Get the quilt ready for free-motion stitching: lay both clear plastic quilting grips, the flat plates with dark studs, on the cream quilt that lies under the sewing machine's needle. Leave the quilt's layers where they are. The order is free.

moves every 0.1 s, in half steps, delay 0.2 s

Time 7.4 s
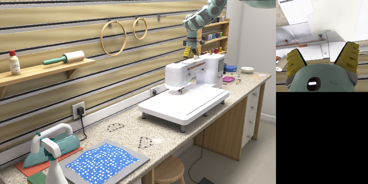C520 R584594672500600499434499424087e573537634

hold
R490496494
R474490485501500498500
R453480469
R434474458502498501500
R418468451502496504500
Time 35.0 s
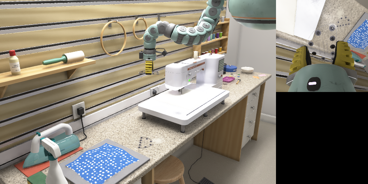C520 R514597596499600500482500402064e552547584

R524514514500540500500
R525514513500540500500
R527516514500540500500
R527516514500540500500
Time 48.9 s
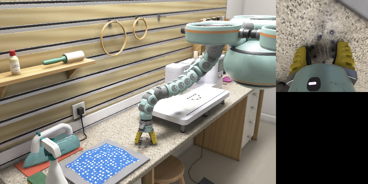C520 R506681549499598483401501511065e540618579

hold
hold
hold
hold
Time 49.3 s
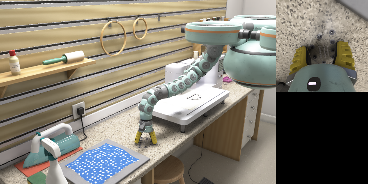C520 R506681549499598483401501511065e540618579

R500504500
R500496500e499488502
R500480500e499472502
R498460499e500456500
R500448500e503450499
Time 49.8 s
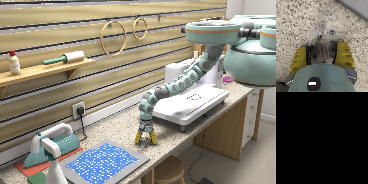C520 R506680549498598483401500511064e540618579

R500438500e503446499
R501442503e503450499
R500448500e501452498
R500454500e498452499
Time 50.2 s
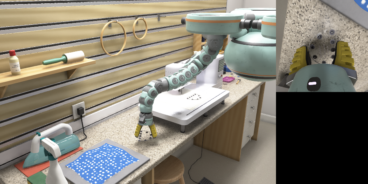C520 R506671549498598483401500511064e540608579

R500450500e498450499
R500450500e500450500
R500450500e500450500
R500452500e497450501
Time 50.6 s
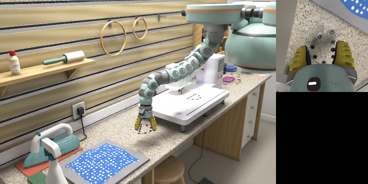C520 R506659549498598483401500511064e541599579

R500452500e498452499
R500460500e497454501
R500472500e495460501
R500486500
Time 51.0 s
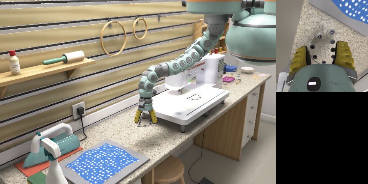C520 R506649549498598483401500511064e541589579

hold
R502500501
hold
hold
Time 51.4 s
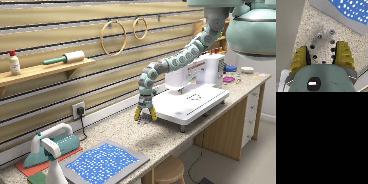C520 R506647549498598482401500511064e540583579

hold
R514500515
R527500533
R538502549500498500500
R540502554503494499500
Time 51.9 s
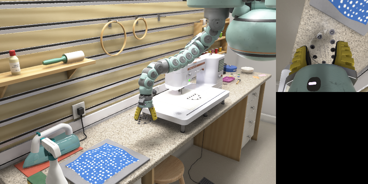C520 R506646550498598483401500511064e542584579

R544502559503490499500e558514488
R548502564503482499500e553508490
R556502571501472498500
R558502574503464499500
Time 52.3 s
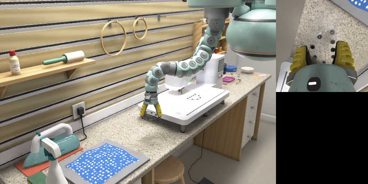C520 R514646560498598482400499507064e555590577

R561504576503460499500e538510506
R559502577503458499500e532506510
R560502575502458497500e526502511
R559500577503458499500e521500512
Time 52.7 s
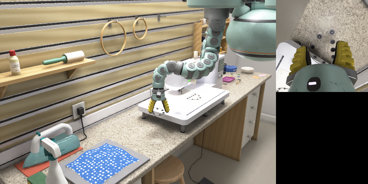C520 R526647574501598482401499486064e565592577

R560500578501458498500e521500515
R562502579501458498500e518502517
R560502578503458499500e512502519
R560502578504458498500e508498519
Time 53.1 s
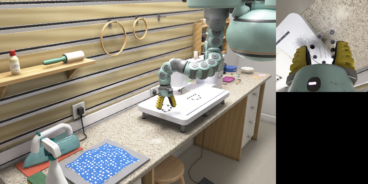C520 R538647589506598483409499459064e570592579

R561500581504458498500e506500522
R563502582501464498500e502500527
R564504585500470500500e501504533
R564510580501482498500e497506536
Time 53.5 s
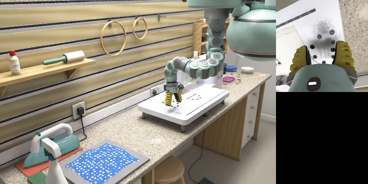C520 R548647603511598486422500437064e572592583

R556516573e496512537
R544524559503498499500e498516534
R530530544
R519530523
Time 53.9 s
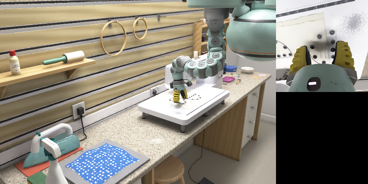C520 R562649620513598488434500425064e572594590

R508524510500500500500
R501514503
hold
hold
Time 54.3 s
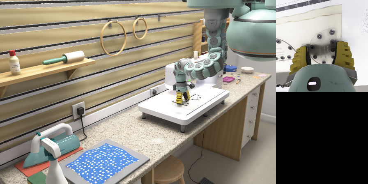C520 R567655626513598488434500425064e572597594

hold
R500500500500500500511
hold
hold
hold
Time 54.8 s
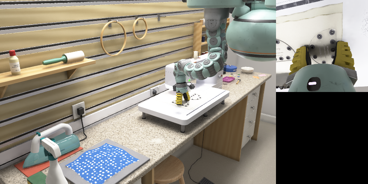C520 R567655626513598489434500424064e572597594

hold
hold
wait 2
R500486500
R500472500500500500514
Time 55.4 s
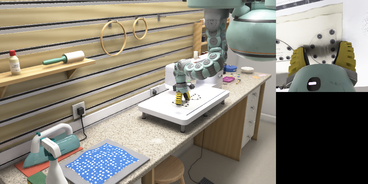C520 R567655626513598489434500424073e572597594

R500458500e491476495
R501454498e485470493
R500456496e487474495
R499464497e488480497
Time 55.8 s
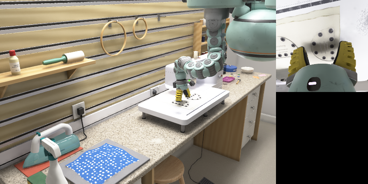C520 R567649627513599489434500425073e572595594

R500478500e489486498
hold
hold
hold
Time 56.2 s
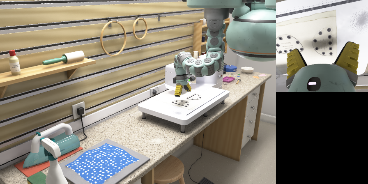C520 R566643626513599489434500425087e570590593

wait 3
R500496500
R500484500e500484500
R500468500e500466500
R500452500e497450501
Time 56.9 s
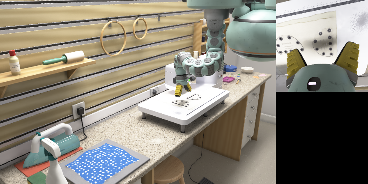C520 R567643626513598489434500425087e569590593

R500444500e479416497
R500446500e481420496
R497450501e491438499
R502454501e503458499
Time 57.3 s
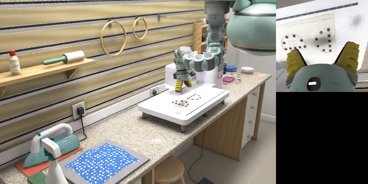C520 R567634626513598489434500425087e568580593

R498454499e503460499
R498460499e512476503
R500470500e519488504
hold
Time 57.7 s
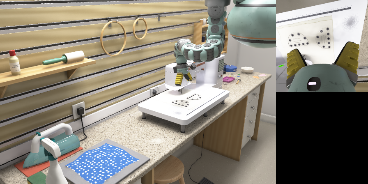C520 R567624626513598489434500424087e567569593

hold
hold
hold
hold
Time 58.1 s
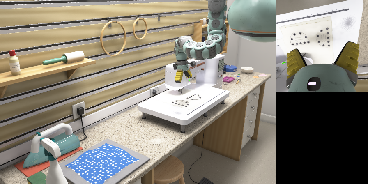C520 R567621626513598489435500424087e569568593

hold
hold
hold
hold
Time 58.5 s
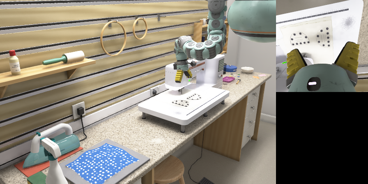C520 R567620626513598489434500424087e569568593

hold
hold
hold
hold
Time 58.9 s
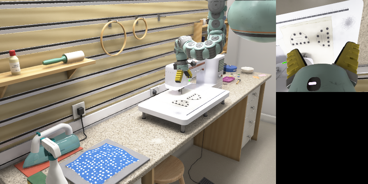C520 R567620626513598489434500424087e569568593

done
